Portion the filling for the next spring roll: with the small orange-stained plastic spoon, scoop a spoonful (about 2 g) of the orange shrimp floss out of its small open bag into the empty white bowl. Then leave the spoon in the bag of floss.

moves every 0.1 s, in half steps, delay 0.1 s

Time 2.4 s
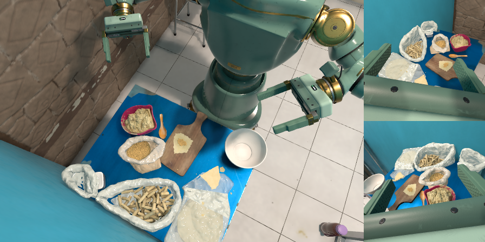C568 R453655363513529405401499487110e438686470 L547642310409533476490539592110e653669323

hold
R502498501
R508496499497496500500
R517494498494490501500 L502498501
R526490495492486501500e500500497
R538484494490482500500e495496496
R548478494486476499500e495498494
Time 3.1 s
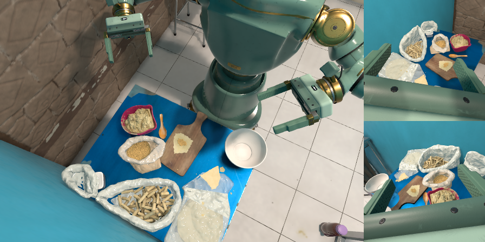C568 R458653362520525405402498479110e438686469 L547642310409533476490539592110e653669323

R554470496480472500500e497502490
R557464498476470499500e497502490
R560456501471470495500e497502488
R559448502467470490500e497504488
R552440505465472486500e497504485
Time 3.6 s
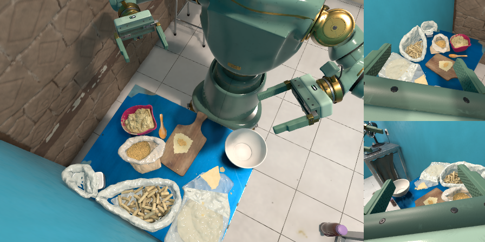C568 R473644361544505411411493455110e437686466 L547642310409533476490539592110e653669323

R542434507462476481500e497504485
R530430508460482477500e496504482
R512432501462492474500e496506482
R495436496468500470500e496504479
R479444489474508465500e496504479
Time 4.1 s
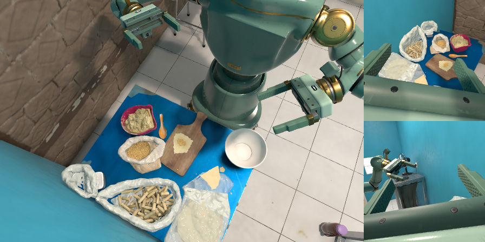C568 R481629362555471422417492444110e435686463 L547642310409533476490539592110e653669323

R461460478481516463500e497504480
R448478465491522465500
R441502455503528467500e495500481
R440526446515532471500e495500481
R444554439528534476500e496500482
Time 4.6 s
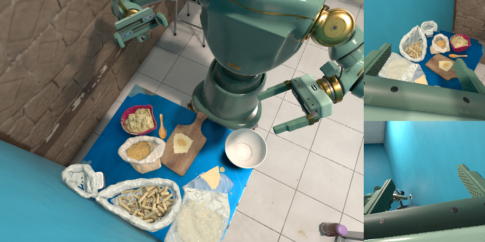C568 R468621353526447419409515461110e433686457 L547642310409533476490539592110e653669323

R452580438541532483500e495496484
R463602444550528491500e494494485
R477620452557522498500e493494487
R490630464561516506500e493492487
R501634478563510510500e493490487
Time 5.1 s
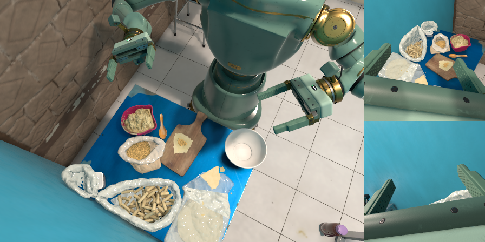C568 R458643339500479402406533493110e433686453 L547642310409533476490539592110e653669323

R513634493565502514500e493490487
R522628507562494518500e493490487
R528620519559486518500e494492488
R531608529557482518500e494492488
R530592536549480518500e495492491
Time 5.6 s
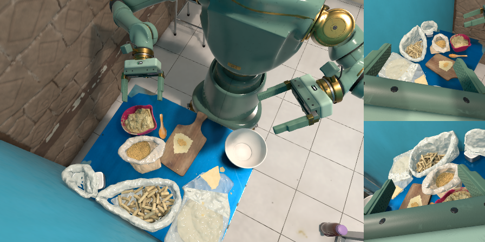C568 R462681339499539408401515507110e431684449 L547642309409533476490539592110e653669323

R529580540543478516500e495492491
R526566538539478512500e496494489
R522552534533480510500e497496490
R517540531525484510500e498496493
R513528525518488506500e498498496
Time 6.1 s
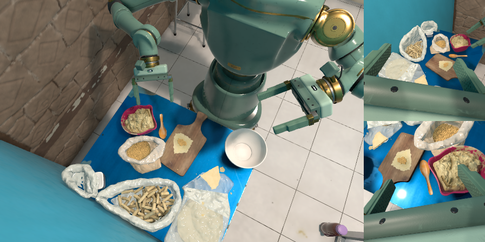C568 R469700348508569428400502491110e430683447 L547642310409533476490539592110e653669323

R508516516512492504500
R504508508506496502500
hold
hold
R500498500
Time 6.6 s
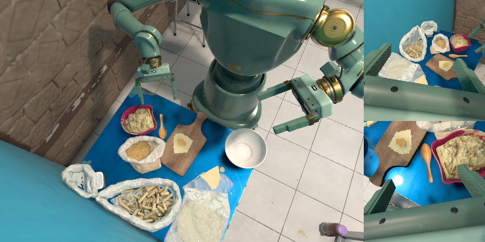C568 R470703351509574434401500486110e430683447 L547642310409533476490539592110e653669323

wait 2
R502502501500500500460
R502504501500500500460
R500508503498500499460
R502512504497500500460
R504516505497500500460
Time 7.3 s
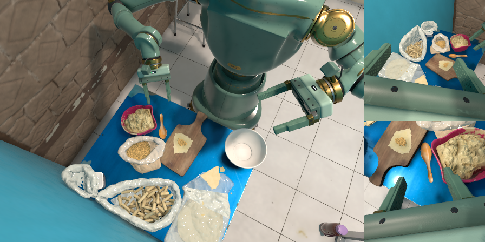C568 R471705351509574433401500486036e430683448 L547642310409533476490539592110e653669323

R505522506497500500483
R502528504497500500500
R503532502496500499500
R504538498494500498500
R502542494494502498500
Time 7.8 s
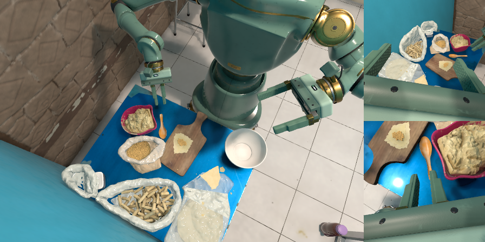C568 R472713352510571431401500486019e433687453 L547642310409533476490539592110e653669323

R498544486494502501500
R495542481494500501500
R493534480496500499500
R495522484
R499510492
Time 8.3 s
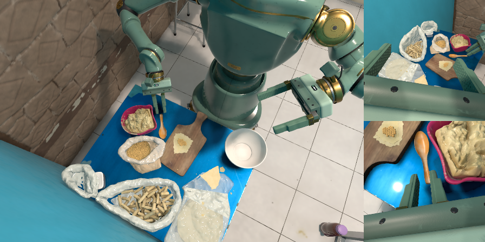C568 R470723347510569428401500487019e436692453 L547642310409533476490539592110e653669323

R500502497
hold
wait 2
R500500497
R500504493
R502506491
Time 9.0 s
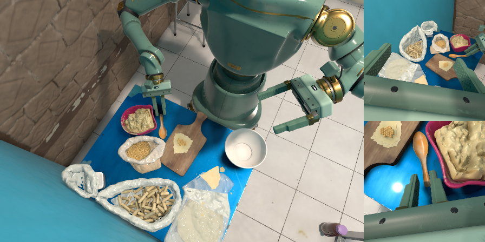C568 R470724346510569428401500487019e437693452 L547642310409533476490539592110e653669323

R500504493499502502500
R498504493
R499506494
R502508494e508512499
R501508496
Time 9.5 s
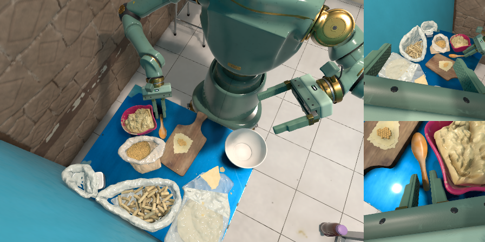C568 R470726344509568427401499488019e438695450 L547642310409533476490539592110e653669323

R498506499
R500506500
R502506501
R502506501
R500506500
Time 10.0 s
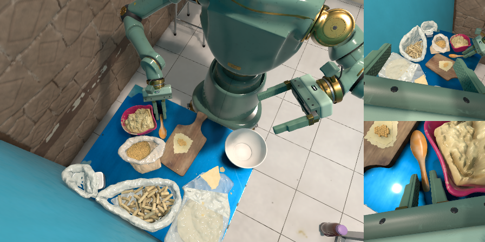C568 R470728343509568427401499488019e439697450 L547642310409533476490539592110e653669323

R500500500
hold
hold
hold
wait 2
R500500500500500500480
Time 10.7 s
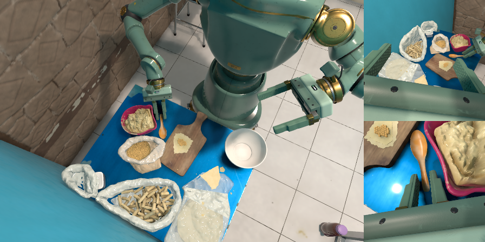C568 R470728343509568427401500488019e439697450 L547642310409533476490539592110e653669323

hold
R500498500
hold
hold
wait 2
R502488507503500500500
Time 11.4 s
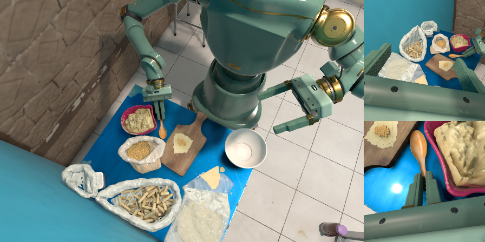C568 R470728343509568427401500488007e439697450 L547642310409533476490539592110e653669323

R506476512506500499500
R507460513512500501500
R510448513516500502500
R513436510517508501500
R516432505517518501500
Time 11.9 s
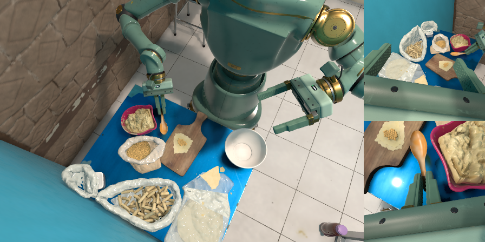C568 R472718346507575434401500489007e436693447 L547642310409533476490539592110e653669323

R522436501517526501500
R525440497516530499500
R525450494516532499500
R522462491516534499500
R512470484513534500500
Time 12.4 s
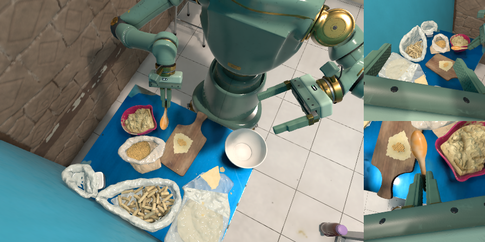C568 R478702346491584446402501518007e435686419 L547642310409533476490539592110e653669323

R503474477511534499500
R496478472512534497500
R490480467511534496500
R488482466508534496500
R490484464508534496500
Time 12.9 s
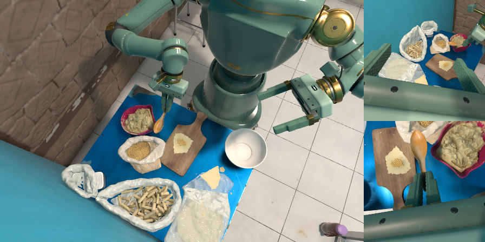C568 R477696338478589460412500548007e436672402 L547642309409533476490539592110e653669323

R490488464509534495500e517466455
R490492464509534495500
R490494464508534493500
R490492464506534492500
R488496463506532492500
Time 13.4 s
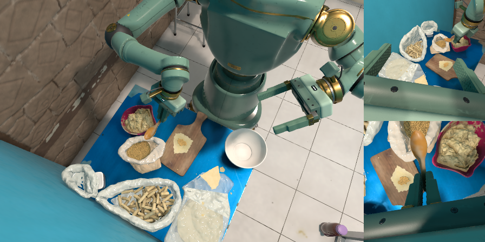C568 R474694327474593476433500574007e441663391 L547642310409533476490539592110e653669323

R488498460506532492500
R485500461506534492500
R484502462505532491500
R486502469502526494500
R490502477501518496500
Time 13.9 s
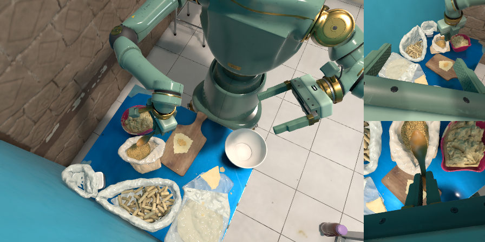C568 R470695317476596489457500590007e448659383 L547642309409533476490539592110e653669323

R494500488500510497500
hold
hold
hold
R502504501503500492500
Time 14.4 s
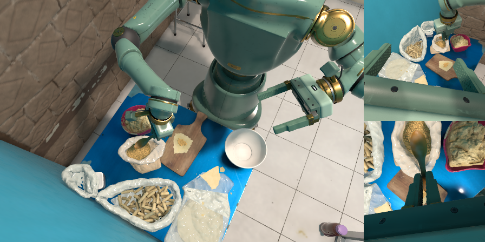C568 R469695316477597490461500592007e449659382 L547642310409533476490539592110e653669323

R504512501507500485500
R504520501511500476500
R502526501513500467500
R496532499514500465500
R490534497513500470500
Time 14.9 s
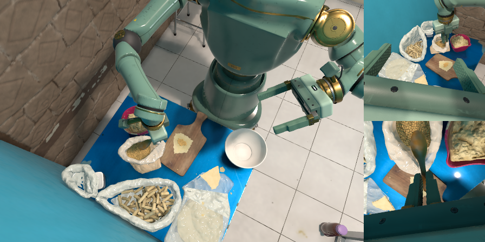C568 R469701315501600500461500592007e450663382 L547642310409533476490539592110e653669323

R488532496509500479500
R488528496
R486520495
R485516496
R485516496498500503500
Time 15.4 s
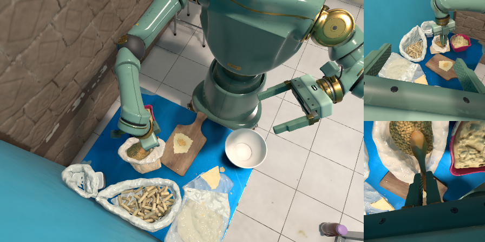C568 R466708314510599504461500592007e451667382 L547642310409533476490539592110e653669323

R486518495497500508500e507518500
R489514494494500511500
R488512496496500512500
R485508496496500512500
R488506496494500511500
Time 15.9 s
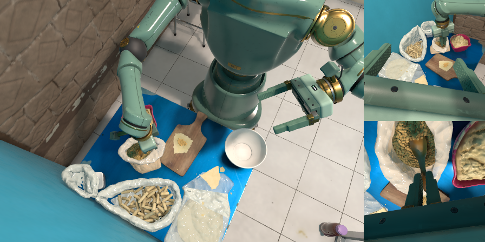C568 R462712312501600501461500592007e452670382 L547642310409533476490539592110e653669323

R494504498492500517500
R500502500491500521500
R508498503489500524500
R511496506488500529500
R514494508486500532500
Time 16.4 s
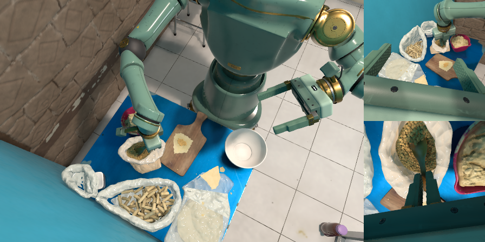C568 R462712312480598492461500592007e451672384 L547642309409533476490539592110e653669323

R517490508486500532500
R517484508487500533500
R518480506487500533500
R518478506486500532500
R515478507487500530500
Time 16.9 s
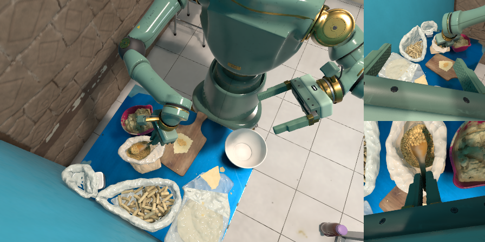C568 R466709314455587480461500592007e451671384 L547642309409533476490539592110e653669323

R511480506490500525500
R506486505493500520500
R503492502
hold
R502498501500500500500
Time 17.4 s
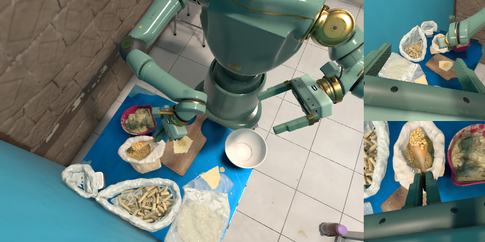C568 R468705315440576474461500592007e452668381 L547642310409533476490539592110e653669323

hold
hold
hold
hold
R508498503500498500500
R516496505500494503500
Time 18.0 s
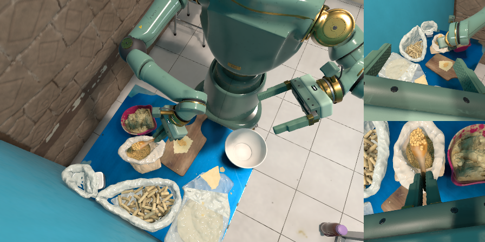C568 R469705315440576474461500592007e452668381 L547642309409533476490539592110e653669323

R533492510500490503500e503484492
R547488514500486503500e504470488
R563486516499480502500e508472486
R575486517499474502500e513468483
R583490521500472500500e520466480
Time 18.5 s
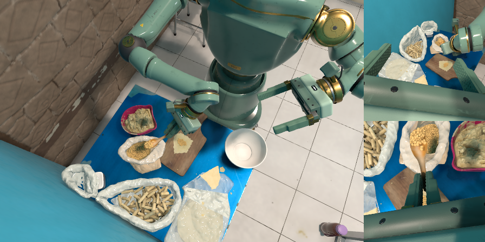C568 R483702318444574464446500584007e455661378 L547642309409533476490539592110e653669323

R585494520500470500500
R588498520501470498500
R587500522501470498500
R587498519501468498500
R588498517501468496500
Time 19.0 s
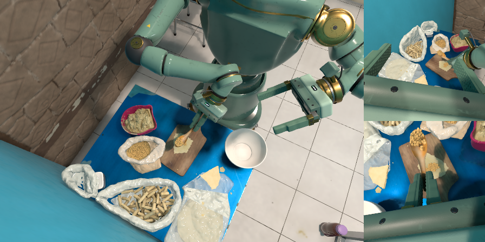C568 R507702324456575450424500566007e462659373 L547642309409533476490539592110e653669323

R588500517502468494500e534526486
R586500516504468495500e535530487
R583500513505468494500
R583500513505470491500
R581498512504470488500
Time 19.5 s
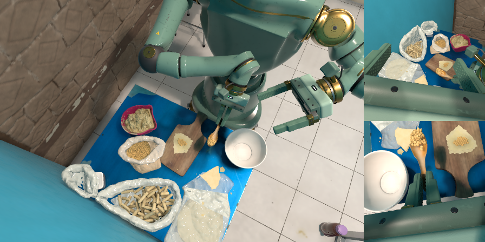C568 R527702327474578443410502543007e470664370 L547642309409533476490539592110e653669323

R578496510505470484500
R572496508507472478500e520548507
R564494506510476475500e514550511
R553494503510480470500
R542496502513486467500
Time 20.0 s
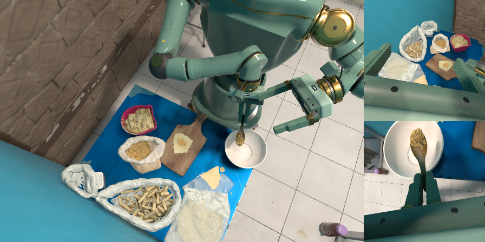C568 R547701329503584446404517521007e477674370 L547642310409533476490539592110e653669323

R520498500512494464500
R504498498512500464500
R497500498512504464500
R497502498512506464500
R497502498510506465500
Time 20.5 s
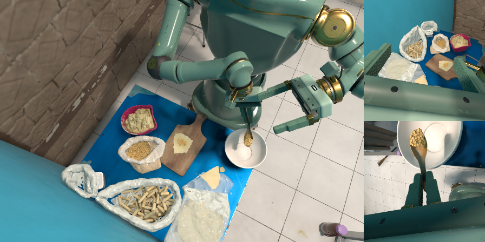C568 R551701329535583457415548523007e472687378 L547642309409533476490539592110e653669323

R497502498510508465500
R497502498510510465500
R500502497510512465500e497548540
R498502499510512465500
R497500498508512466500
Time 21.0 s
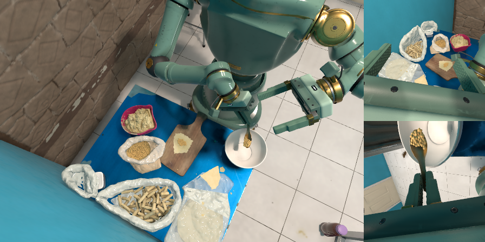C568 R550702328557571460438570535007e470699388 L547642309409533476490539592110e653669323

R498498496508514466500
R500496497508514466500
R500496497508516466500
R497496498508516466500
R498496496508516466500
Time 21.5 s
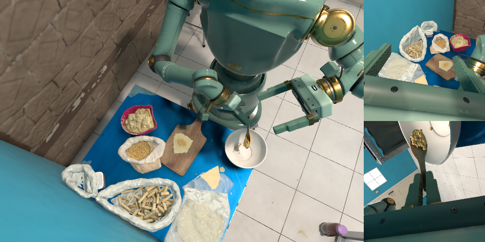C568 R549701327572554456468582548007e471708399 L547642310409533476490539592110e653669323

R500496497509518469500e521536541
R500496497509518469500
R500496497509518469500
R500496497507520468500
R500496497507522468500
